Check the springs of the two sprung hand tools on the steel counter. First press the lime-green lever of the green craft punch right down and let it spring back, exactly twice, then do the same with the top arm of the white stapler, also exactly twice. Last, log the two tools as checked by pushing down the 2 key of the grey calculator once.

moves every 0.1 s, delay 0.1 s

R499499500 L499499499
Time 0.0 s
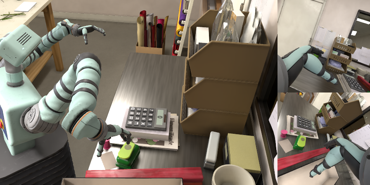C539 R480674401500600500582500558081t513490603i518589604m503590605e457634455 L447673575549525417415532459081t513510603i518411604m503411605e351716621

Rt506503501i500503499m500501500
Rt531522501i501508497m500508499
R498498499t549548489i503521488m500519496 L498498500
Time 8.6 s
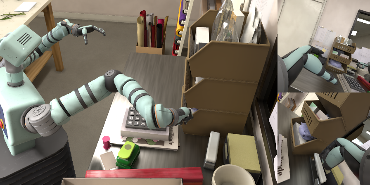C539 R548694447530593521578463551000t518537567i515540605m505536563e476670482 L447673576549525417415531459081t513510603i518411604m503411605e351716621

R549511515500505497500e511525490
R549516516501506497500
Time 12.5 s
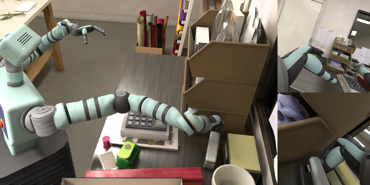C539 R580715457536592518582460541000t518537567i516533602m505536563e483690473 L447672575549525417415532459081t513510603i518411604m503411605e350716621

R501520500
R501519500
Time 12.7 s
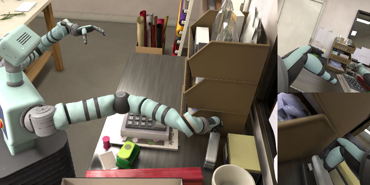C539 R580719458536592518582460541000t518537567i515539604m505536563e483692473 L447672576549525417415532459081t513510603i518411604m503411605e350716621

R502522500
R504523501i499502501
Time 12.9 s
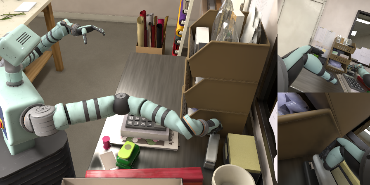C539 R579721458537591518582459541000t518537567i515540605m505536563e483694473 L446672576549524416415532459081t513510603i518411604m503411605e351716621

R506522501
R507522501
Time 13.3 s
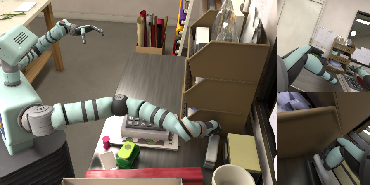C539 R579723458538591518581458541000t518537567i514543605m505536563e483695472 L445672576549524416415532459081t513510603i518411604m503411605e351716621

Ri500497499
Ri501495499
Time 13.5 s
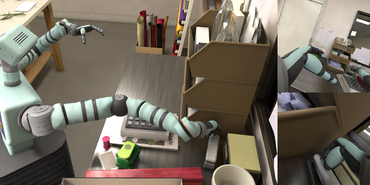C539 R579723458538591518581458541000t518537567i514543606m505536563e483696472 L445672576549524416415532459081t513510603i518411604m503411605e351716621

Ri500497499
Ri501495498
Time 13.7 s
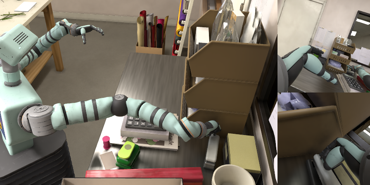C539 R579723458538591518581458541000t518537567i514543606m505536563e484696472 L445672576549524416415532459081t513510603i518411604m503411605e351716621

Ri500496499e500497500
Re500488499
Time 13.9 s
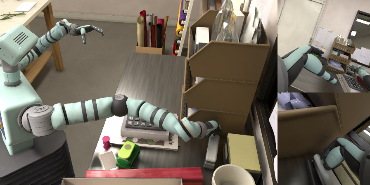C539 R579723458538591518581458541000t518537567i514542605m505536563e484696472 L445672576549524416415532459081t513510603i518411604m503411605e351716621

R507519500e499485497
R507515500e499485496
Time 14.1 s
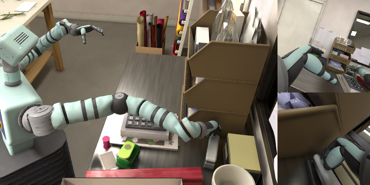C539 R579723458538591518581458541000t518537567i514542605m505536563e484692472 L445672576549524416415532459081t513510603i518411604m503411605e351716621

R507504500i501496499
R507494500i501495498
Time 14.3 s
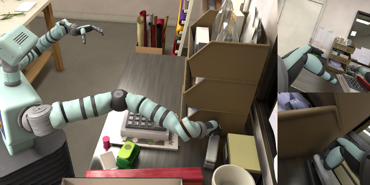C539 R579722458538591518581458541000t518537567i514542605m505536563e483687471 L445672576549524416415532459081t513510603i518411604m503411605e351716621

R506486500i501495498
R498477499499499501500
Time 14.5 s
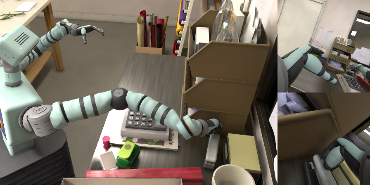C539 R580720458537591518581459541000t518537567i515539604m505536563e483685471 L446673576549524416415532459081t513510603i518411604m503411605e351716621

R481464494500496500500
R464455491500493500500i499503501
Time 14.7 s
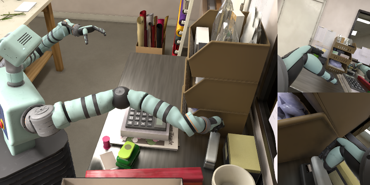C539 R581716458536592518582460542000t518537567i515536603m505536563e483682471 L448673576549525416414531459081t513510603i518411604m503411605e351716621

R453459495500491500500i499504502
R449468501500491501500e481466517
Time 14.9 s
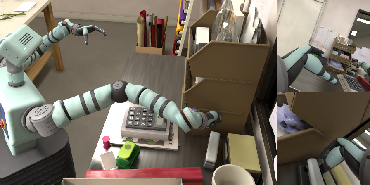C539 R574707456535592519579460546000t518537567i515537603m505536563e480674474 L447673575549525416414531459081t513510603i518411604m503411605e351716621

R448477506500491501500e477465518
R447483509500490501500
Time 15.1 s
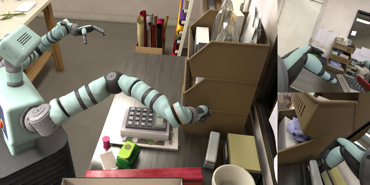C539 R562699457534591522576459551000t518537567i514540604m505536563e475666478 L446672575549525416415532459081t513510603i518411604m503411605e350716621

R446488512499490502500
R445491514499491502500
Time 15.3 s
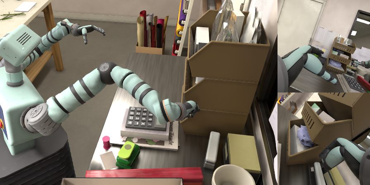C539 R550696459533591524572459556000t518537567i514540605m505536563e470659483 L447673576549525416414532459081t513510603i518411604m503411605e351716621

R444495517500491502500e468472514
R445499519500490502500e467473511
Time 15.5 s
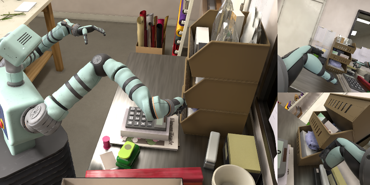C539 R538694462531592525569460561000t518537567i514540605m505536563e463653487 L447673576549525416414531459081t513510603i518411604m503411605e351716621

R447503521500490502500e468478511
R449508523500490502500e469483511
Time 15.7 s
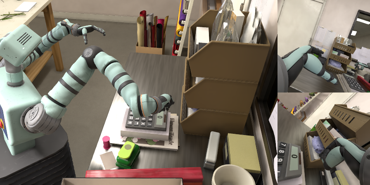C539 R526694467529592527564460565000t518537567i514540605m505536563e455646490 L447672576549525416414532459081t513510603i518411604m503411605e351716621

R452515526500490502500
R458519527500490502500
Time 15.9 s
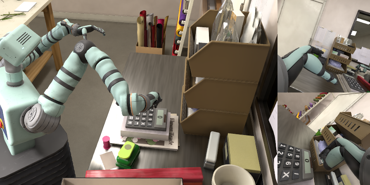C539 R515696472527592529560460569000t518537567i514540605m505536563e447642493 L447672576549525416414532459081t513510603i518411604m503411605e351716621

R469520525500491501500e484497508
R479518519500494501500e490498505
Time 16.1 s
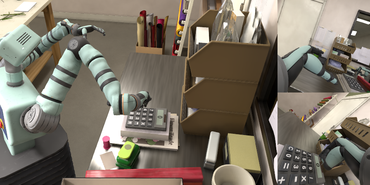C539 R505700479525592531555460573000t518537567i514540605m505536563e442641496 L447673576549524416414532459081t513510603i518411604m503411605e351716621

R489511511500496501500
R496505504
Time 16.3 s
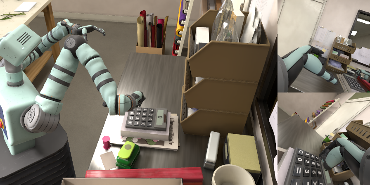C539 R501705484523592532552460576000t518537567i514540605m505536563e439640498 L447673576549524416414531459081t513510603i518411604m503411605e351716621

hold
hold
